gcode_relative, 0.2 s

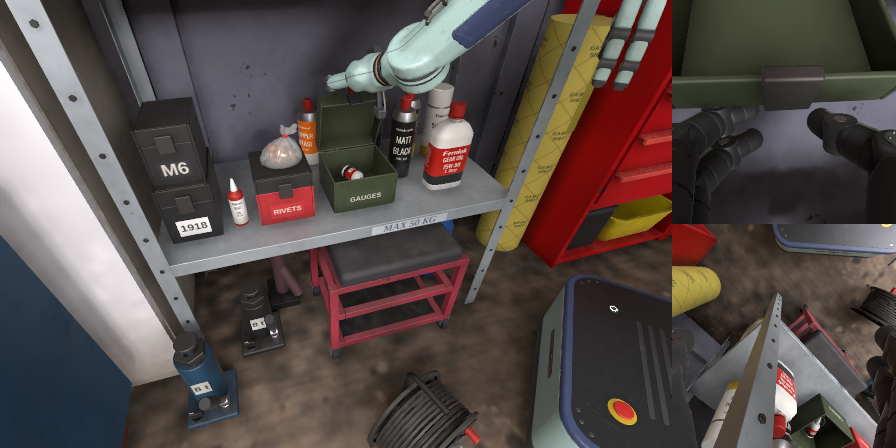R 409 -189 341, 0 0 -100, 0 100 0, 152, tips 0 -92 177, 15 90 178, -15 90 178. L 894 -94 261, 73 -56 -40, 61 79 0, 40, tips 0 32 176, 15 -31 178, -15 -31 178. Camera 527 628 523, 37 -66 -65, -88 -48 -1

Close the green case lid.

T2 G91 G1 X-18.3 Y17.8 Z-7.3 A2.3 B2.9 C0.2 S40.3
